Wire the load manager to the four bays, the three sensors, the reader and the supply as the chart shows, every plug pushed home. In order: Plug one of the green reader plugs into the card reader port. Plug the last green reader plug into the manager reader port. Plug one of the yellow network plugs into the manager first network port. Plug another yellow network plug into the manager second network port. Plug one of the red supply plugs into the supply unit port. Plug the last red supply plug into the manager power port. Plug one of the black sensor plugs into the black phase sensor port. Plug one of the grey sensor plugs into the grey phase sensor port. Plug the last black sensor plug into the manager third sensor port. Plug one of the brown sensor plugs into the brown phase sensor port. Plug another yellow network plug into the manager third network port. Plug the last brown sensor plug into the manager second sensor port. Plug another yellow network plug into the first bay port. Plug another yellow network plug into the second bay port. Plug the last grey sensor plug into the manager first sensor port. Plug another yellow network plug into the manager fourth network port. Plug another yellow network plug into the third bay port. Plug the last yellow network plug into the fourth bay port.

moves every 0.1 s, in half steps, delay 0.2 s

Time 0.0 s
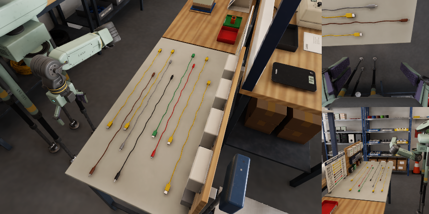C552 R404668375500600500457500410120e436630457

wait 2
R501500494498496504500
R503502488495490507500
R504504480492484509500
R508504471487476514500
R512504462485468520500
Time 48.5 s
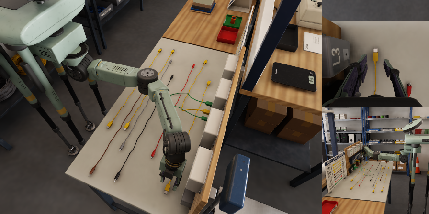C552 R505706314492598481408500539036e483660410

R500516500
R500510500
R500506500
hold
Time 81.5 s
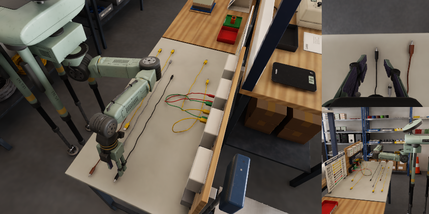C552 R451700327502598479408511539046e485652422

hold
R500500500
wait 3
R500522500500500500475
R503542499e502516501
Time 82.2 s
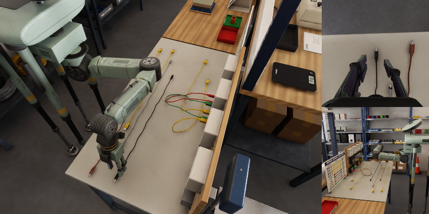C552 R451700327502598478409511539046e485652422

R503544499
R500534500
R500524500
R500518500
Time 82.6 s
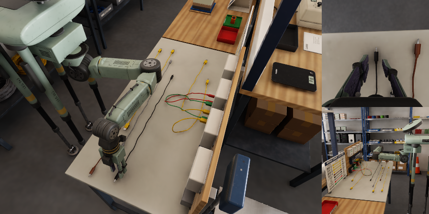C552 R451708327502598478409510539028e486656422

R500510500
R500506500
R500506500500500500479
hold
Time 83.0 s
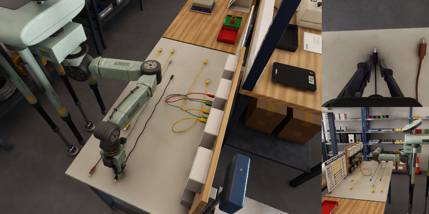C552 R451711327502598478409511539021e486657422

hold
hold
hold
hold
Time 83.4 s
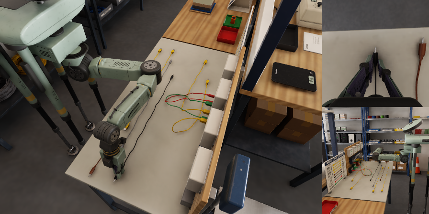C552 R451711327502598478409510539012e486657422

hold
hold
R503484499500492500500
R503462499500482500500
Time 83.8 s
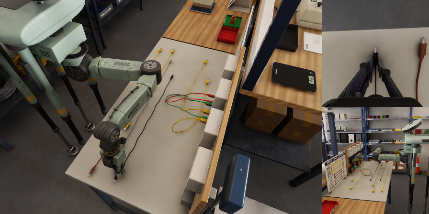C552 R451711327502598478409511539012e486657422

R506440501500474500500e495462496
R512436503500470500500e493452497
R524446504500466500500
R534460506502464501500
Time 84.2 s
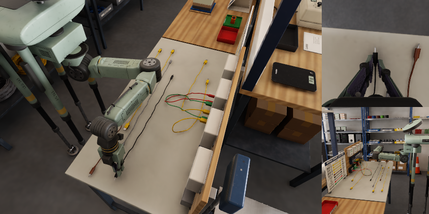C552 R452700327506598479403511522012e485650422

R543472505502462501500
R549484508500464500500
R555494508498464499500
R559498510500464500500e500488515
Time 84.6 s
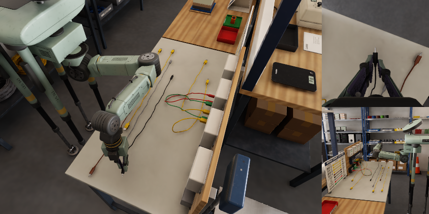C552 R461694328511598482401510496012e485646424

R559500510500464500500
R557500509501466498500
R559500510501464498500
R561500511500464500500
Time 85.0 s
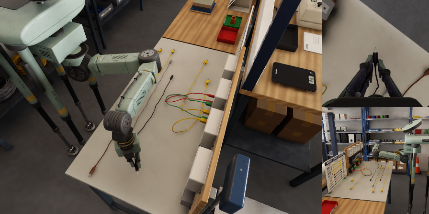C552 R474693330515598485405510470012e485645427

R559500510500464500500
R561500511501464498500e498490504
R560500508501464498500e497488501
R558500507498464499500
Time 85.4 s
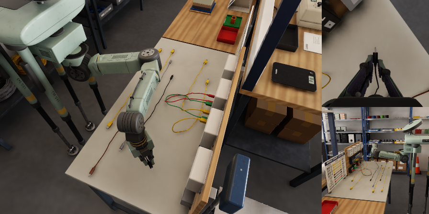C552 R487694332519598490417510445012e485644428

R559504505500464500500
R560506502501464498500
R562510496501464498500
R561512494501464498500
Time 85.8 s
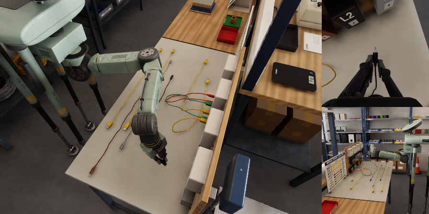C552 R500694334521598496435510425012e485644426

R552514490498470499500e496504474
R545512486498474499500e494502473
R533510490499482497500e496504479
R523508492501488498500e496504483
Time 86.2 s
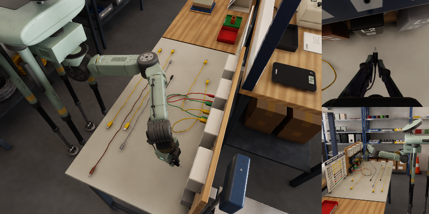C552 R511697332521598500454510412012e484645420

R516506494500492500500
R509502495
R505502498498498499500
R505502498499498497500
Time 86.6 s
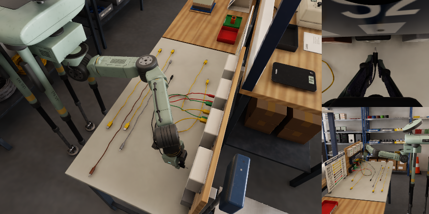C552 R515698330521598502460510409012e483646417

R503500499500498500500
hold
hold
hold
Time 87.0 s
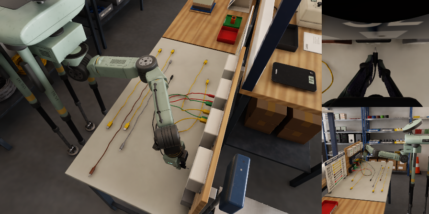C552 R516698330521598502461510408012e483646417

hold
R505500498501498498500
R512500497
R513500495
R511500494
R511500494498500499500
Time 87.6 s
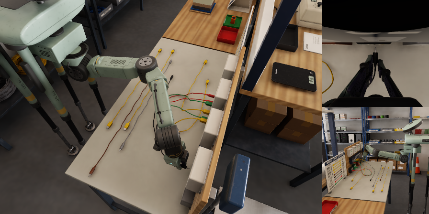C552 R517698329522598503462511408012e483647415

R513502495
R513502495499500497500
R516502494
R516502494
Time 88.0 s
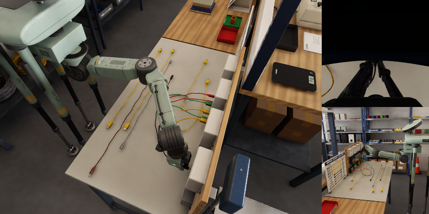C552 R519698328522598502462510408012e482647414

R516502494
R510502498
R499500502498500499500
R497500501
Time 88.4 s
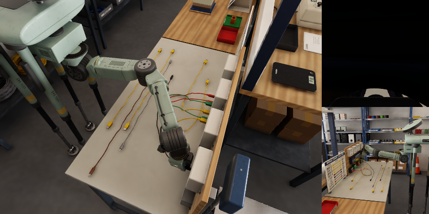C552 R521698328522598503462511408012e482647412

hold
R497500501502500501500
hold
hold
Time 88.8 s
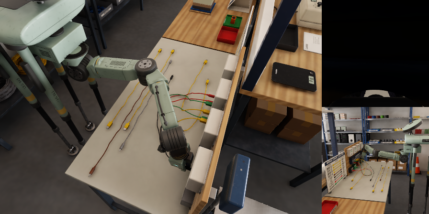C552 R521698328522597502462510408012e482647413

R497500501499500502512
hold
hold
R500500500
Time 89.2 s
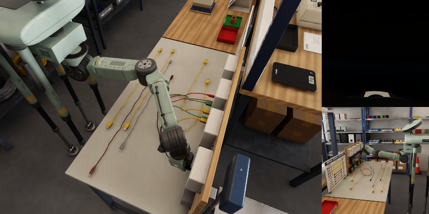C552 R520698328522598502462510408013e482647413

hold
hold
R497498501
R487488505500508500500
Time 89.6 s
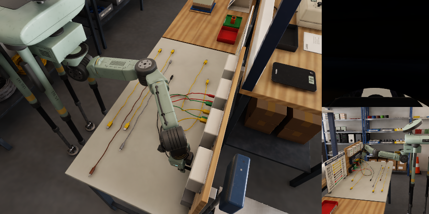C552 R520698328521598502462510408024e482647413

R476474511501516498500e503478523
R462466517500522500500e505474535
R452466521500526500500e506478542
R449472524502530501500e506486546
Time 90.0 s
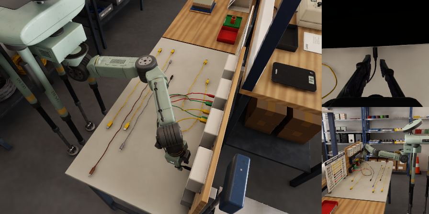C552 R515694330522597500453510412024e483644418

R448478526502530501522e506488542
R448484526501530503500e505490544
R447490527501532503500e505494544
R445496527501532503500e504500541
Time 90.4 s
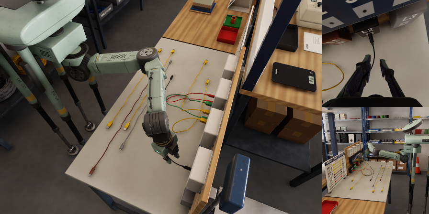C552 R504689335522597495435511425030e484641428

R445500527500530500500e504502541
R445500527500530500500e504504536
R444500529501532503500e503504538
R442500530501532503500
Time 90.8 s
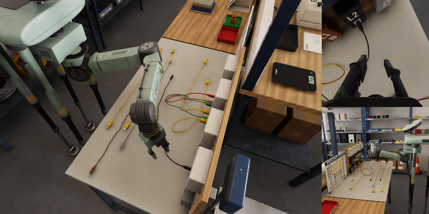C552 R492688341521597490420511442046e485641437

R444500530502532501500
R442500530502532501500
R442500530502532501500
R442500530501534503500e499502528
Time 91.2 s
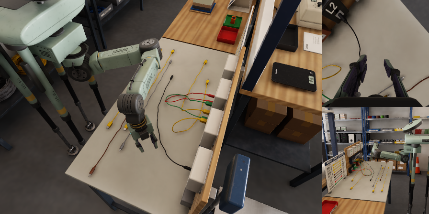C552 R480688348517597486408511463046e486642444

R441502531501534503500
R438500532500534500500
R439502531500534500500
R442506530502536501500
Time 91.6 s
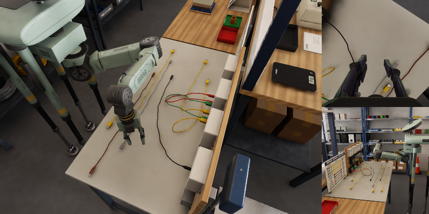C552 R467688354514597482402511487046e486644450

R450512526501534503500
R458522521501534503500e502522516
R467532516502534501500
R477536512502530501500
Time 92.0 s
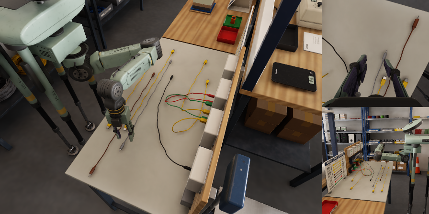C552 R456691360508598480401511513046e486648454

R484534506499526502500
R492528503499518502500
R497522501500512500500
R500514500500508500500
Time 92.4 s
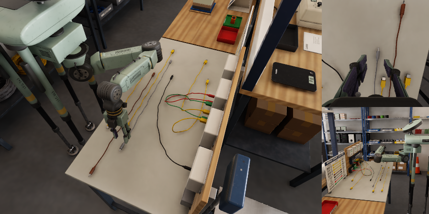C552 R452698362504598479406510532046e487654456

R499510502500506500500
R499506502
R500504500500502500500
hold
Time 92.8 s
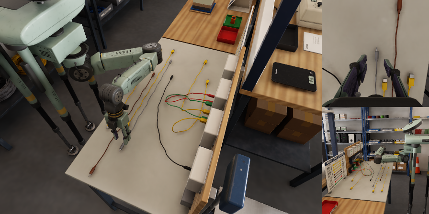C552 R452700362503598478407511536046e487656456

hold
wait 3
R500520500500500500475
R500540500
R500542500e499514502
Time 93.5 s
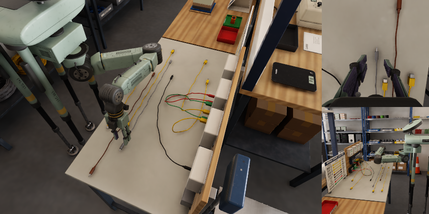C552 R452701362503598478408511537046e487658456

R500534500500502500500
R500524500
R500516500500500500500
R500510500
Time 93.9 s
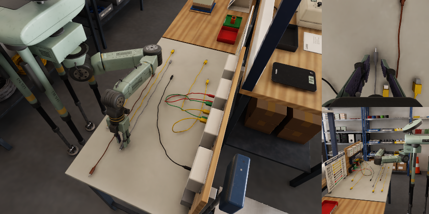C552 R452709362502598479408510537022e487661457

R500506500
hold
R500504500500500500479
hold
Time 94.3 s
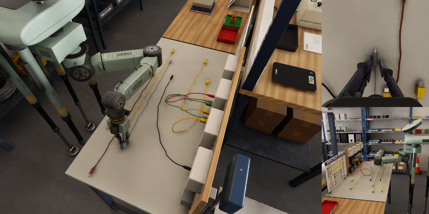C552 R452711362502598479408510537021e487661457

hold
R503504499
hold
hold
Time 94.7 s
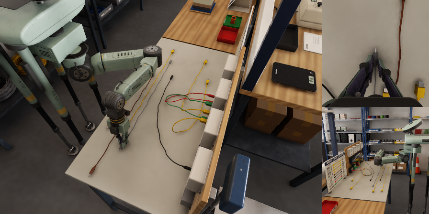C552 R452711362502598479408510537012e487662457

hold
hold
R501482498500492500500
R503460499500484500500
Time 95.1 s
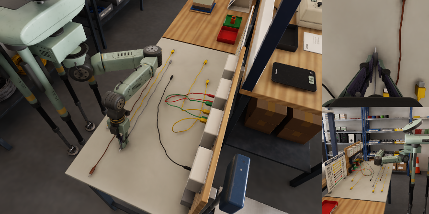C552 R452711362502598479408510537012e487661457

R504442495500476500500
R509436489500468500500e498450480
R516444477500466500500
R525458467500466500500
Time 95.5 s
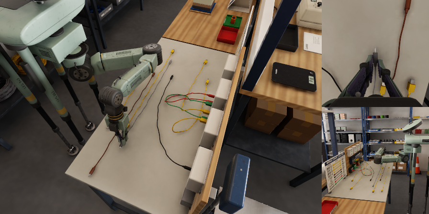C552 R453700361506598479403511520012e487654454

R535474458500464500500
R541486450500462500500
R544494443500464500500
R544498443501466498500e498480449
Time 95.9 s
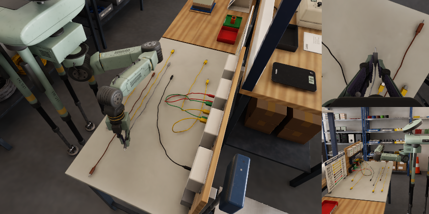C552 R460693352511598482401510494012e487648446

R547500442499464497500e495478450
R547500442499464497500
R547502442498464499500
R547500442498464499500
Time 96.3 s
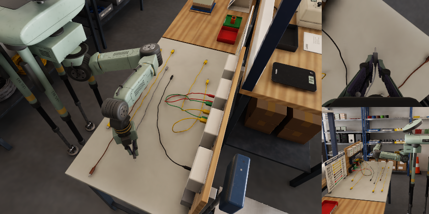C552 R470693340515598486406510468012e486644434

R547500442499464497500
R547500442499466497500
R547500442499466497500e484494441
R548500442498464499500e481494438
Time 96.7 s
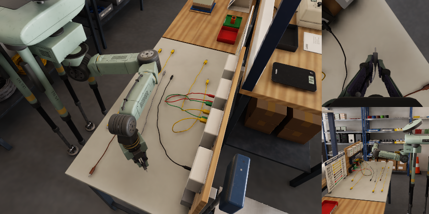C552 R480693327519598491418511444012e484644421

R549504445498464499500e480500439
R551508446498464499500e477504436
R553510453499466497500
R555512458499466497500
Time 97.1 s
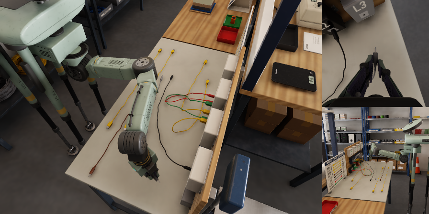C552 R490694315520598496435510424012e479644407

R551516467499470497500
R545516476499474497500
R532512485499482497500
R522508490498488499500
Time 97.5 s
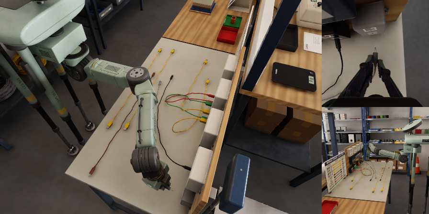C552 R501697308521598501455511412012e474647396

R516508494500492500500
R510506496
R505502498500498500500
R505500498
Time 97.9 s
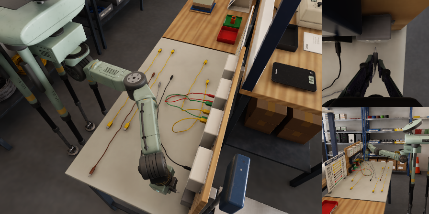C552 R505698306521598503461511409012e472648392

hold
hold
R500500500501498498500
hold
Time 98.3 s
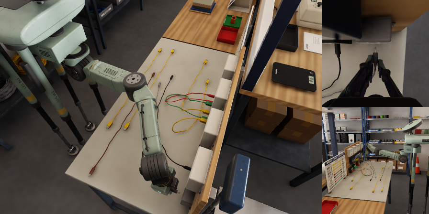C552 R505698306521598502461511408012e472648392

R500500500500500500500
hold
hold
R505500498
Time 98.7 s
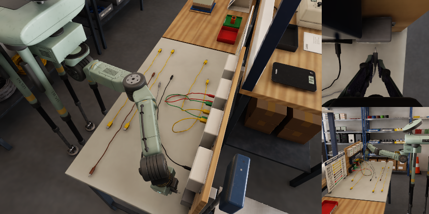C552 R505698306522598503462511408012e472648392

R510500496
R513500495
R513500495
R513500495499500497500
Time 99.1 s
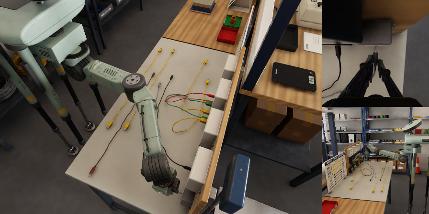C552 R507698305521598503462511408012e471649390

R513500495
R513500495
R516500494499500497500
R516500494
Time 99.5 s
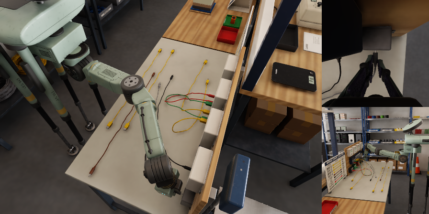C552 R509698304522598503462511408012e469649388

R518500494497500497500
R512500497
R502500501500500500500
R499500502
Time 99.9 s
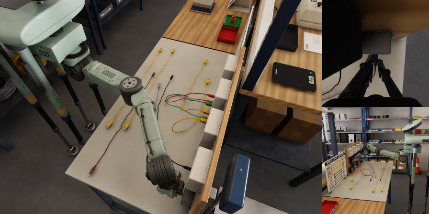C552 R511698303522598502462511408012e469649387

hold
R499500502
hold
hold
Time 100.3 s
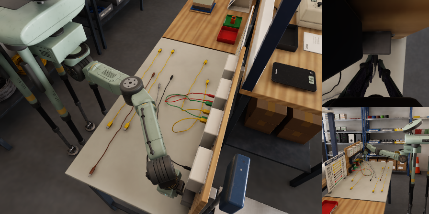C552 R511698304522598502462511408012e469649387

R499500502500500500512
hold
hold
hold
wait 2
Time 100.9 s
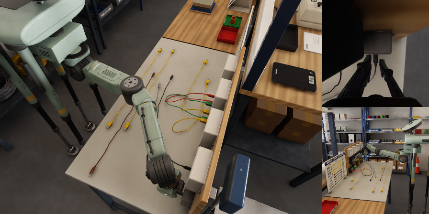C552 R511698304522598502462511408024e469649388

R492492503500496500500e501490503
R480478511500488500500e504476510
R470462524500478500500e510472522
R464454539499472502500e518472534
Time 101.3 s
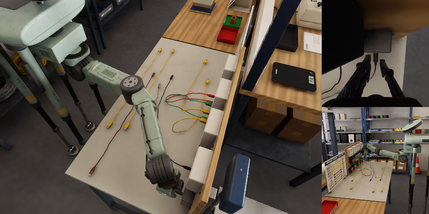C552 R509696305522597503466511407024e470647389

R469452557499472502500e526470550
R481456575502474501500e530470567
R494464585501476503522e531476574
R504470593501478503500e532480583
